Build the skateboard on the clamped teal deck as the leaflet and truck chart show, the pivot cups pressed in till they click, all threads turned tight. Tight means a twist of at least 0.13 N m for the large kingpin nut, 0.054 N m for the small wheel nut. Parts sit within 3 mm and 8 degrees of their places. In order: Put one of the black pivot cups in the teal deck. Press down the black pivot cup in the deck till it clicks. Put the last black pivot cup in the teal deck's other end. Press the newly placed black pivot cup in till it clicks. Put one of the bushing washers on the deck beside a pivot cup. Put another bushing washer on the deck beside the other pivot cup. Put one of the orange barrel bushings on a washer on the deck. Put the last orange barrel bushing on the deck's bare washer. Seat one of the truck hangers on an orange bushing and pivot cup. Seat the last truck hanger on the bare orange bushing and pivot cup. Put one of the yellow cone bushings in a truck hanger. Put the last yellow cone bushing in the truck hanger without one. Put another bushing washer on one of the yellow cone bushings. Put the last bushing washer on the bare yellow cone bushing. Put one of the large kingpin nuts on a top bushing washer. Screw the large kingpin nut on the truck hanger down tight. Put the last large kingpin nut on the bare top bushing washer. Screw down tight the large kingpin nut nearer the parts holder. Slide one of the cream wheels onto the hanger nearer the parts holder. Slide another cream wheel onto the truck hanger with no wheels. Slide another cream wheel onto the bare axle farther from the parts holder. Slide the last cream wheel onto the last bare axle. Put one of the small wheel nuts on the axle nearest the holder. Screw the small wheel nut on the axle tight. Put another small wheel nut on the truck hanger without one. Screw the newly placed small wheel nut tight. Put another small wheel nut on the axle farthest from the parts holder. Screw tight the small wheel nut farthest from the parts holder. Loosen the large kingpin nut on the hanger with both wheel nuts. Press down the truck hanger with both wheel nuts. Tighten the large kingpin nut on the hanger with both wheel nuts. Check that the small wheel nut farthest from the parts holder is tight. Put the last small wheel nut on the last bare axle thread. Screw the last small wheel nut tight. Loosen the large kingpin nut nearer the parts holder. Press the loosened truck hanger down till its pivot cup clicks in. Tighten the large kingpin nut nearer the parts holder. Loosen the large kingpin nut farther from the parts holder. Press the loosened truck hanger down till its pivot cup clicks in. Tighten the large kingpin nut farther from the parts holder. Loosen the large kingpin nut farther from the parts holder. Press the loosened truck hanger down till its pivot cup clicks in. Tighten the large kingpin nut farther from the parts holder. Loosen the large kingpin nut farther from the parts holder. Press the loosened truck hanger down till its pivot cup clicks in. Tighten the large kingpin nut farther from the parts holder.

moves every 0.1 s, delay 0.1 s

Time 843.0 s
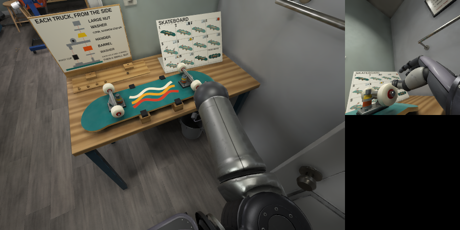C551 R537620391458500591561426528014t513520605i513558606m505536562r492534555e526573323 E475552

R499434498e493442490
R500433499e492442485
R500436499
R500453499
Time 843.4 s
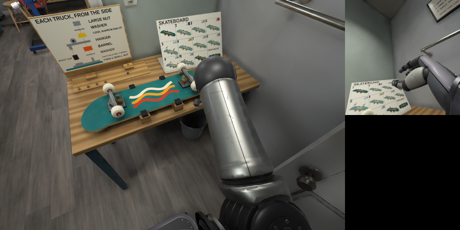C551 R537598390458500591561426528014t513520605i513558606m505536562r492534555e524554321 E475552

R500473498
hold
hold
hold
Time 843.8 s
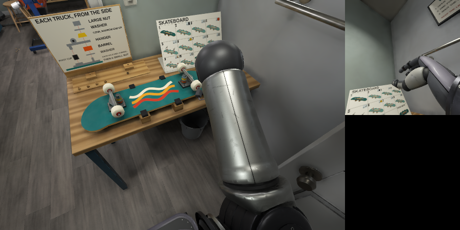C551 R537589390458500591561426528014t513520605i513558606m505536562r492534555e523544317 E475552

hold
B502500500
R499499499 B509500500
B520500500
B532500500
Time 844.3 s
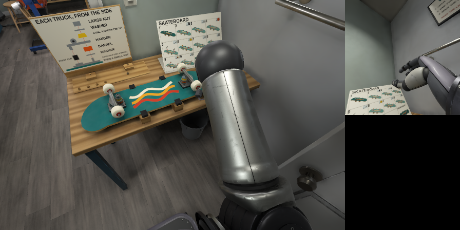C551 R537589391458500591561426528014t513520605i513558606m505536562r492534555e522544318 E475552

B543500500
B552500500
B558500500
B563501500
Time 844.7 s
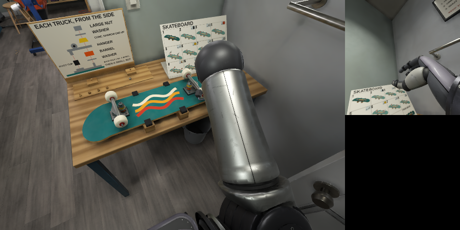C551 R537589391458500591561426528014t513520605i513558606m505536562r492534555e523544317 E475552

B567501499
B569500499
B569500500
B566500500
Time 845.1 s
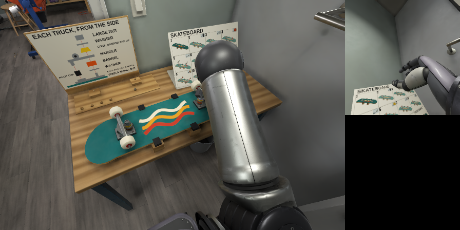C551 R537589390458500591561426528014t513520605i513558606m505536562r492534555e523544317 E475552

B561500500
B554500500
B546500500
B537500500
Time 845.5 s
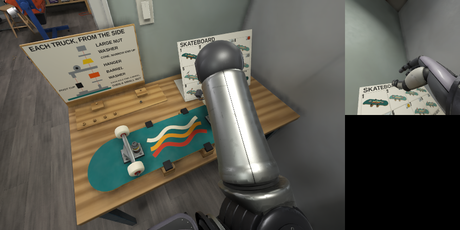C551 R537589390458500591561426528014t513520605i513558606m505536562r492534555e523544316 E475552

B527500500
B515501500
hold
hold
